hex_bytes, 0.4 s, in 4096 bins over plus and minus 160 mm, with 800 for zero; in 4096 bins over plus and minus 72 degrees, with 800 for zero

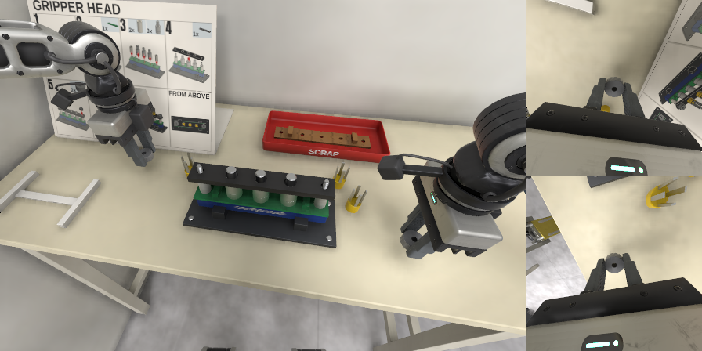R 236 349 169, 0 100 0, 16 0 99, 31. L -249 349 362, 0 100 0, 16 0 99, 31. Base. Head 1 49. Camera 1249, 0 76 65, 100 0 0

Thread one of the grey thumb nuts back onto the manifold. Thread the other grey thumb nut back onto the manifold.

7FE7FF7E1800800800FF77FD8087E8800800800FFF800800800800800
